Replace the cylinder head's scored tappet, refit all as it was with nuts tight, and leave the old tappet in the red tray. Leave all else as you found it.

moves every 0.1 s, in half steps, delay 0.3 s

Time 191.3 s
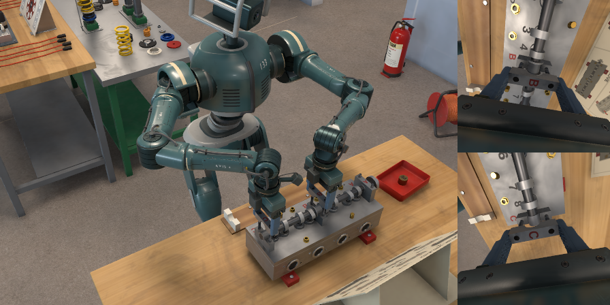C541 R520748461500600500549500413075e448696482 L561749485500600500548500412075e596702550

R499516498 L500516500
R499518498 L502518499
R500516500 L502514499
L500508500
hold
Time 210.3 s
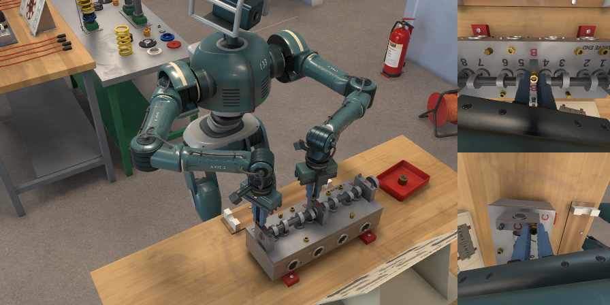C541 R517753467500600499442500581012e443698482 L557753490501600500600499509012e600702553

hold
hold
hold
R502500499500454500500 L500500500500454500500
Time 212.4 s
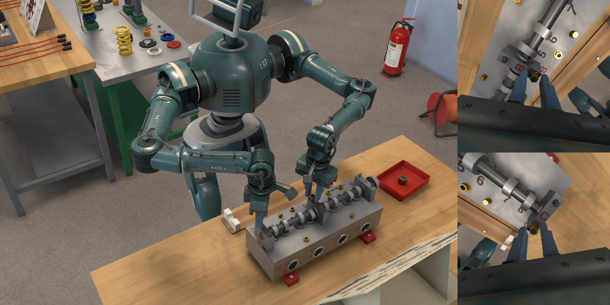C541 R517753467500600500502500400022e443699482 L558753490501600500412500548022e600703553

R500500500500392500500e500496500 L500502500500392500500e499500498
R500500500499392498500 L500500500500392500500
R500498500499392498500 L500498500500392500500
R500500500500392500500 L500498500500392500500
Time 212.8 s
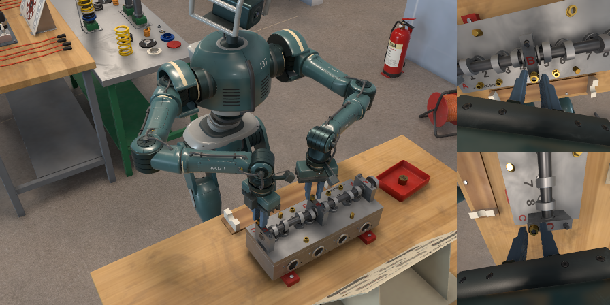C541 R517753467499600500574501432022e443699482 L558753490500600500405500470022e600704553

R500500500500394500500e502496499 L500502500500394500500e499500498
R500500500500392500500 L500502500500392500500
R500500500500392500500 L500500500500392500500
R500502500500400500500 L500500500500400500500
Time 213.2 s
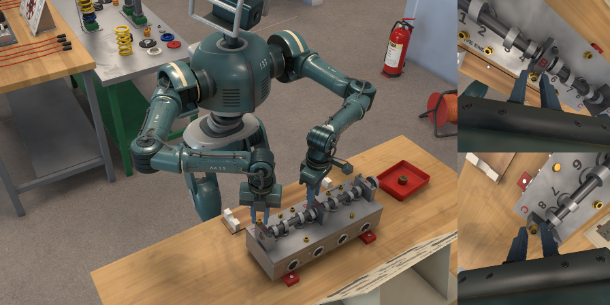C541 R517753467500600500600500506022e443699482 L558753490500600500455500411022e599704553

R500500500500436500500 L500500500499436498500
R500498500500478500500 L500500500500478500500
hold
R500500500500500500478 L500500500500500500478
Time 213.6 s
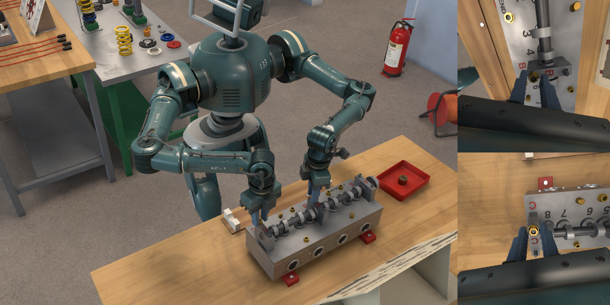C541 R517753467499600500569500572022e443700482 L558753490500600500528500404022e599705553

hold
hold
hold
hold
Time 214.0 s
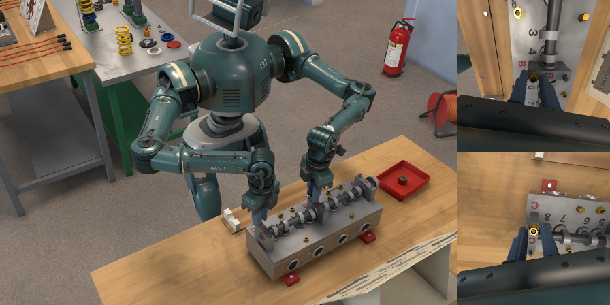C541 R517753467499600500566501575015e443700482 L558753490500600500532500405014e599706553

hold
R500500500500546500500e498492501 L500500500500546500500
R500500500500592500500 L500500500500592500500e499490498
R500502500500610500500 L500500500500610500500
R500502500500612500500 L500500500500612500500
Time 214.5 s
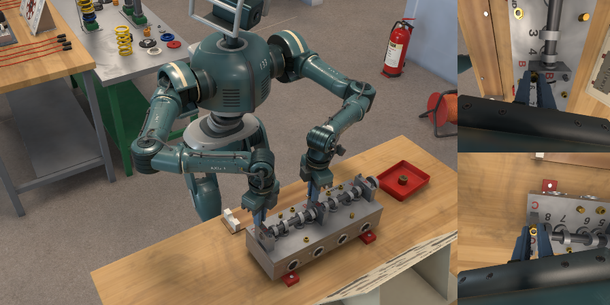C541 R517753467499600500569501572012e443699482 L558753490500600500528500404012e599705553

R500502500500612500500 L500500500500612500500
R500502500500612500500 L500500500500612500500e499494498
R500502500500614500500e498494501 L500500500500612500500
R500502500500610500500 L500500500500610500500
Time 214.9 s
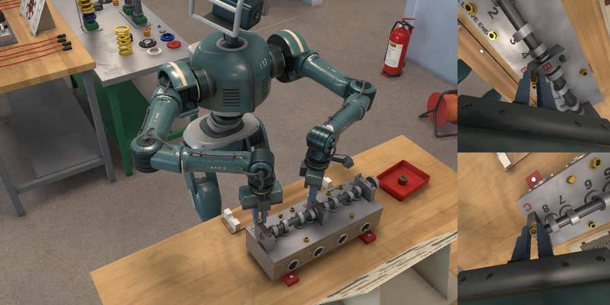C541 R517753467500600500600500500012e443699482 L558753490501600500450500413012e600705553

R500502500501610502500 L500500500500612500500
R500502500501612502500 L500500500500614500500e499492498
R500502500500612500500 L500500500502612499500
R500502500500614500500 L500500500502612499500
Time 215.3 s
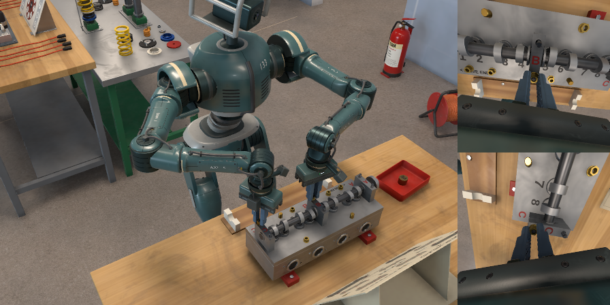C541 R517753467500600500567500426012e443699482 L557753490501600500402501479012e600704553

R500502500501612502500e500498500 L500500500500610500500
R500502500501610502500 L500500500500610500500
R500502500500612500500 L500500500501612502500
R500502500500612500500e498498501 L500500500501612502500
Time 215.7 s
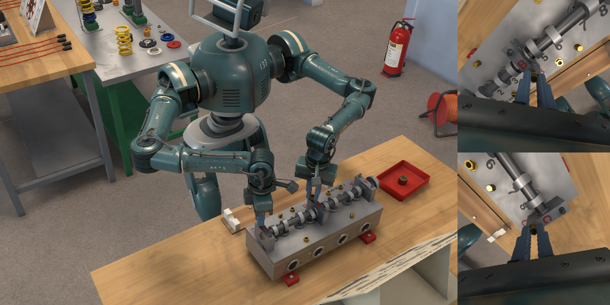C541 R517753467500600500490500400012e443699482 L557753490501600500419501558012e600703553

R500502500500612500500 L500500500500614500500
R500502500500610500500 L502500499500610500500e499492498
R500502500500612500500 L502500499500612500500
R500502500500612500500e498492501 L502500499500612500500
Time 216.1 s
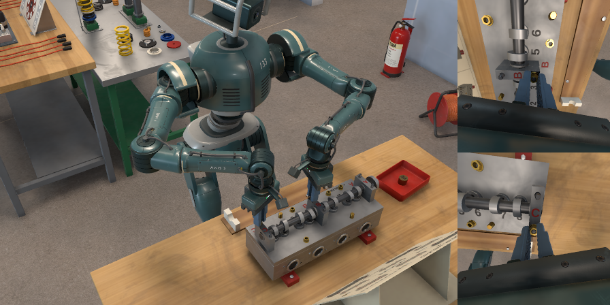C541 R517753467500600500420499440012e443699482 L557753490500600500488500599012e600703553

R500502500500612500500 L502500499500612500500
R500502500500612500500 L502500499500612500500
R500502500500612500500 L502500499500612500500e499494498
R500502500500612500500 L500500500500610500500
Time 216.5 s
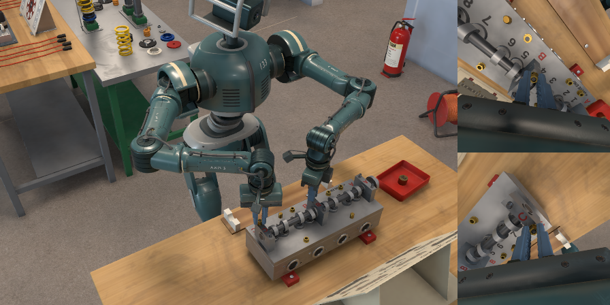C541 R517753467500600499400500509012e443698482 L557754490501600500558499582012e600702553

R500502500500612500500 L500500500501610502500
R500502500500604500510e498494501 L500500500501604502510
R500502500500564500500 L500500500500564500500
L499500498500524500500
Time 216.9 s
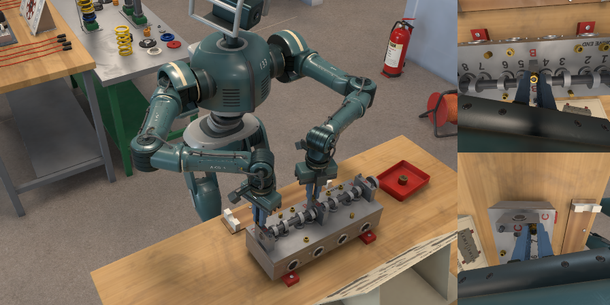C541 R517753467500600500449500586012e443699482 L557754491501600500600499502012e600702553

hold
R502498499500500500500 L500500500
hold
R500500500
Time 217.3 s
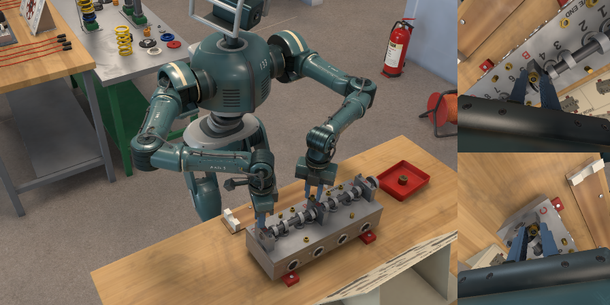C541 R517753467500600500485500599022e443698482 L558754490501600500593499463022e599702552

hold
hold
hold
R500500500500456500500 L500500500500456500500
R500500500500410500500 L500500500500410500500e499494498
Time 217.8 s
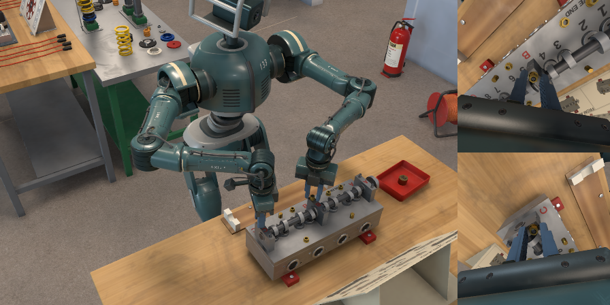C541 R517753467500600500485500599022e443698482 L558754490501600500593500463022e600702553

R500500500500394500500 L500500500500394500500
R500500500502392499500 L500500500500392500500
R500500500502392499500e500502500 L500500500500392500500
R500500500500392500500 L500500500499392498500
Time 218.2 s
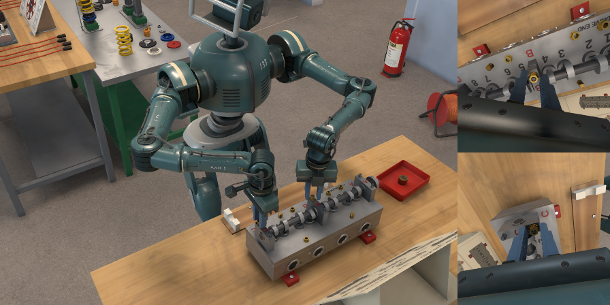C541 R517753467499600500438500578022e443698482 L558754490500600500599500514022e600702553

R500500500499392498500 L500500500499394498500
R500500500500392500500e500498500 L500500500500392500500e499500498
R500500500500392500500 L500500500500390500500
R500498500500392500500 L500500500500392500500
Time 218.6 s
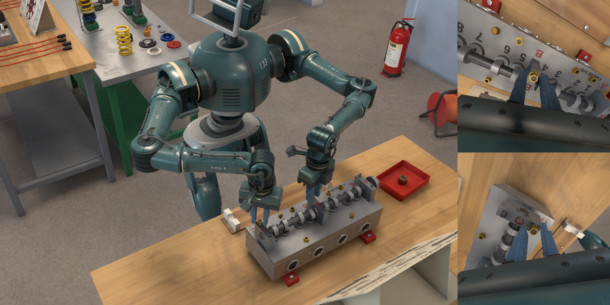C541 R517753467500600500400500509022e443699482 L558754490501600500558500581022e600702553

R500500500500394500500e498496501 L500500500500394500500
R500500500500392500500 L500500500500392500500e499496498
R500500500500390500500 L500500500500390500500
R500500500500392500500 L500500500500392500500
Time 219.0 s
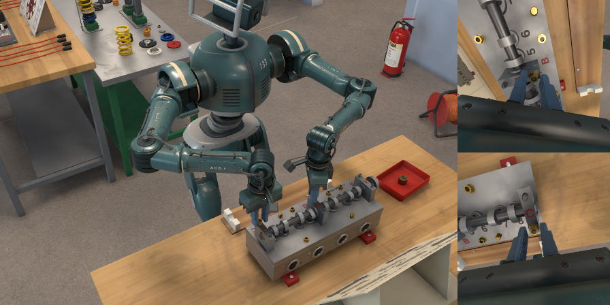C541 R517753467500600500424500435022e443698482 L558754490500600500482500598022e600703553

R500500500500392500500 L500500500500392500500
R500500500500394500500e500498500 L500500500500394500500
R500500500500394500500 L500500500500394500500
R500500500500392500500 L500500500500392500500
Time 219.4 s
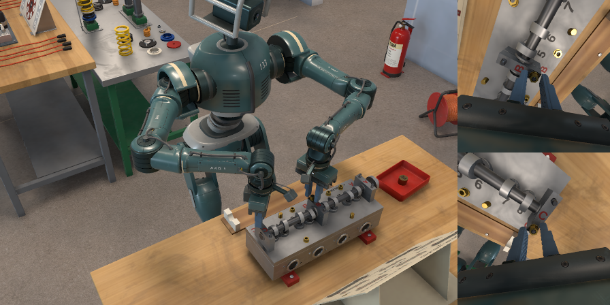C541 R517753467500600500495500400022e443699482 L558754490500600500416501554022e600703553

R500502500500392500500e500500500 L500502500500392500500e500502500
R500500500500392500500 L500500500500392500500
R500498500500392500500 L500498500500394500500
R500500500500392500500e500498500 L500500500500392500500e500500500
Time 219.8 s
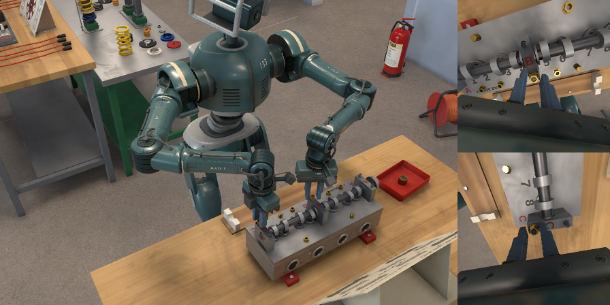C541 R517753467499600500569500427022e443699482 L558754490501600500403501477022e600704553

R500500500499392498500 L500500500500392500500
R500498500502392499500 L500500500500392500500
R500500500500394500500 L500500500500392500500
R502500499500400500500e500498500 L500502500500398500500e500502500
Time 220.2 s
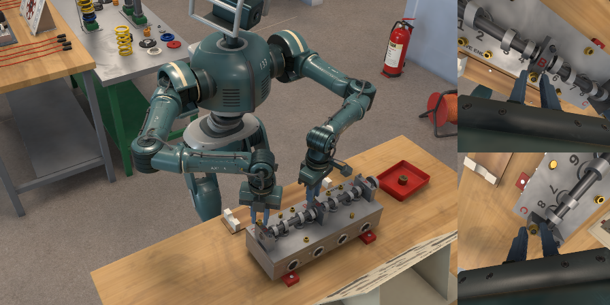C541 R517753467500600500600500499022e443699482 L558754490501600500449500414022e599704553

R500500500500436500500 L500500500500436500500
R500500500500476500500 L500498500500478500500
hold
R500500500500500500478 L500500500500500500478
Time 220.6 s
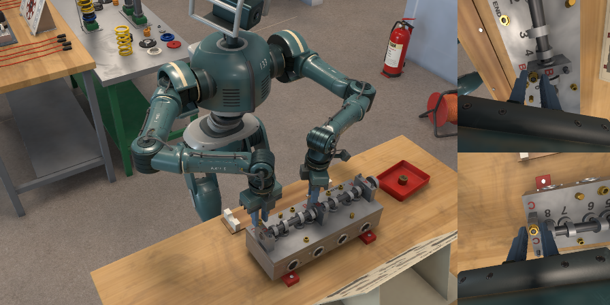C541 R517753467499600500579501561022e443699482 L558754490500600500513500401022e599705552

hold
hold
hold
hold
